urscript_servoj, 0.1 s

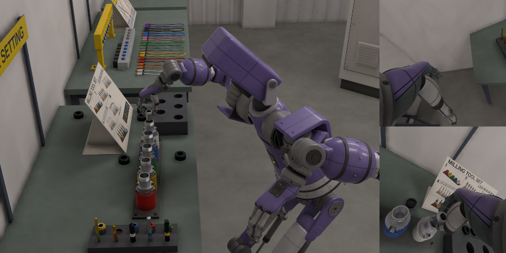R joints 147 120 -102 126 61 -80 43, 331 -522 192, 0 0 -100, 79 -61 0, 25, tips 15 27 124, 24 67 125, 6 67 125, -10 43 56. L joints 103 118 -47 128 98 -73 27, 335 429 322, 0 0 -100, -99 -17 0, 96, tips 15 12 123, 21 -106 124, 4 -106 125, -13 -107 122. Torso joints 385. Base. Camera 923 1281 1217, -34 -79 -50, -91 40 -1
servoj([2.5583, 2.0879, -1.7743, 2.2022, 1.0660, -1.3957, 0.7536]) # right
rq_move(190) # right
set_thumb([0.015, 0.027, 0.124]) # right
set_index([0.024, 0.067, 0.125]) # right
set_middle([0.006, 0.067, 0.125]) # right
set_ring([-0.010, 0.043, 0.056]) # right
servoj([1.7929, 2.0527, -0.8162, 2.2297, 1.7082, -1.2750, 0.4632]) # left
rq_move(0) # left
set_thumb([0.015, 0.012, 0.123]) # left
set_index([0.021, -0.106, 0.124]) # left
set_middle([0.004, -0.106, 0.125]) # left
set_ring([-0.013, -0.107, 0.122]) # left
set_torso([0.385])
set_base([0.000, 0.000, 0.0000])

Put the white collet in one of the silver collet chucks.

servoj([2.5550, 2.0938, -1.7810, 2.2110, 1.0560, -1.3822, 0.7519]) # right
rq_move(229) # right
set_thumb([0.016, 0.040, 0.121]) # right
set_index([0.023, 0.061, 0.124]) # right
set_middle([0.006, 0.062, 0.123]) # right
set_base([0.000, 0.000, 0.0001])
